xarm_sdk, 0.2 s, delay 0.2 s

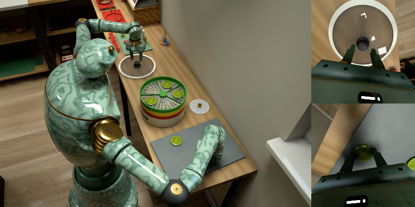R 497 -330 26, 0 0 -100, -82 58 0, 54. L 391 448 66, 0 0 -100, -81 59 0, 46. Base. Camera 78 -827 1107, 22 63 -75, 94 -33 0
right.set_servo_cartesian([496.6, -330.1, 26.2, 180.0, 0.3, -125.4])
right.set_gripper_position(414)
left.set_servo_cartesian([391.5, 447.7, 65.5, -179.8, 0.0, -126.0])
left.set_gripper_position(359)
base.move(0.0, 0.0, 0.0)

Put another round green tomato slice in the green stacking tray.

right.set_servo_cartesian([484.3, -289.9, 78.9, 180.0, 0.4, -118.1])
right.set_gripper_position(410)
left.set_servo_cartesian([391.4, 447.9, 65.5, -179.8, 0.0, -126.0])
base.move(0.2, 0.0, 0.0)
